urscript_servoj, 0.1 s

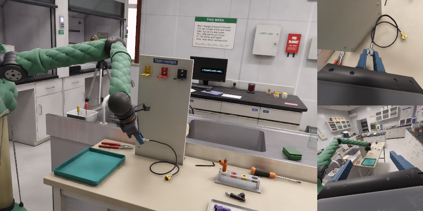R joints 53 40 -11 140 -87 60 11, 511 -99 529, 28 96 -7, 96 -27 3, 110. L joints -34 110 14 95 -102 88 93, 633 807 133, -23 51 -83, 93 -14 -34, 18. Torso joints 656. Camera 1641 528 559, -92 32 -25, 31 95 7
servoj([0.9302, 0.7058, -0.1964, 2.4517, -1.5134, 1.0395, 0.1906]) # right
rq_move(0) # right
servoj([-0.5999, 1.9182, 0.2472, 1.6617, -1.7785, 1.5424, 1.6182]) # left
rq_move(212) # left
set_torso([0.656])

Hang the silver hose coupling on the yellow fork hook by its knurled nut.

servoj([0.9277, 0.7064, -0.1962, 2.4525, -1.5140, 1.0389, 0.1894]) # right
servoj([-0.5807, 1.9373, 0.2451, 1.6606, -1.7705, 1.5950, 1.4485]) # left
rq_move(255) # left
set_torso([0.657])
